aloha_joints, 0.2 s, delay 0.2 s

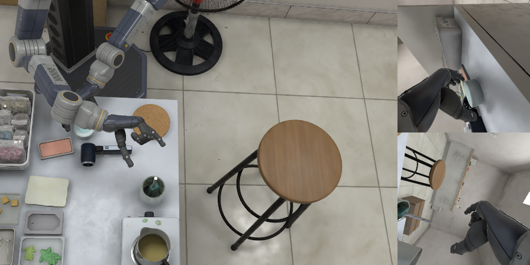R joints 63 30 -43 90 79 -54 -127, 607 -329 290, 94 -15 -31, 20 98 10, 59, tips 15 -4 124, 15 97 125, 6 43 74, -10 40 66, -22 39 60. L joints -31 35 -63 53 14 -10 -47, 350 -332 40, 69 -45 -57, 55 84 0, 86, tips 15 4 124, 21 -97 126, 4 -97 125, -12 -98 122, -28 -98 106. Torso joints 609. Camera 873 -707 1560, -15 38 -91, 72 68 16
[-0.543, 0.607, -1.106, 0.918, 0.236, -0.179, -0.829, 0.90, 0.015, 0.004, 0.124, 0.021, -0.097, 0.126, 0.004, -0.097, 0.125, -0.012, -0.098, 0.122, -0.028, -0.098, 0.106, 1.102, 0.530, -0.744, 1.578, 1.381, -0.951, -2.211, 0.62, 0.015, -0.004, 0.124, 0.015, 0.097, 0.125, 0.006, 0.043, 0.074, -0.010, 0.040, 0.066, -0.022, 0.039, 0.060, 0.609]

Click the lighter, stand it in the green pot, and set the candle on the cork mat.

[-0.585, 0.601, -1.076, 0.841, 0.218, -0.117, -0.821, 0.90, 0.015, 0.004, 0.124, 0.021, -0.097, 0.126, 0.004, -0.098, 0.125, -0.012, -0.098, 0.122, -0.028, -0.098, 0.106, 1.102, 0.530, -0.744, 1.578, 1.381, -0.951, -2.211, 0.62, 0.016, -0.004, 0.124, 0.015, 0.097, 0.125, 0.006, 0.043, 0.074, -0.010, 0.040, 0.066, -0.021, 0.039, 0.060, 0.609]
